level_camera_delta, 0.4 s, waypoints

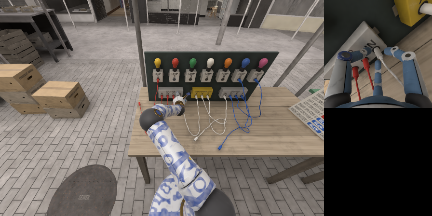R 140 666 762, 14 39 91, 31 86 -41, 35, tips 0 -26 146, 22 13 146, -21 12 147. Base. Head 0 46. Camera 774, 0 72 70, 100 0 0

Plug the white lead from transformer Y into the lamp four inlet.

R483453438501500500501t500501500i500500500m499500500 B500499500 E499500
